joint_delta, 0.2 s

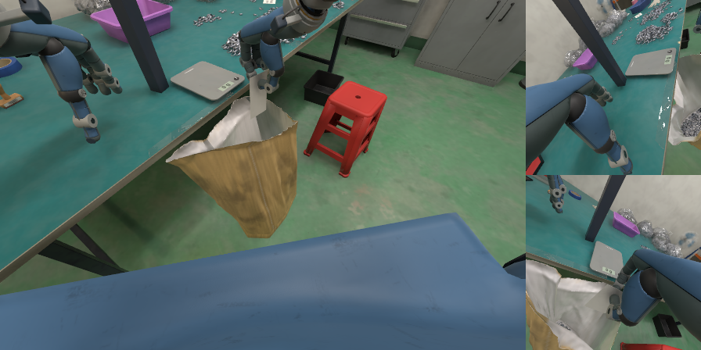R joints 152 9 17 116 -8 1 -16, 657 -108 825, 7 4 -100, 87 49 8, 0, tips 30 61 175, 34 82 179, 11 72 101, -19 69 90. L joints 168 3 -2 129 -9 -1 5, 582 290 855, 0 0 -100, -100 0 0, 154, tips 26 17 196, 37 -167 198, 7 -168 200, -22 -169 194. Torso joints 15. Camera 89 -12 1169, 58 -11 -81, -18 -98 0

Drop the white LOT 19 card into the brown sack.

R458487495507497539498500t501504498i501496497m500500500r500499500 L500502500500500500500500
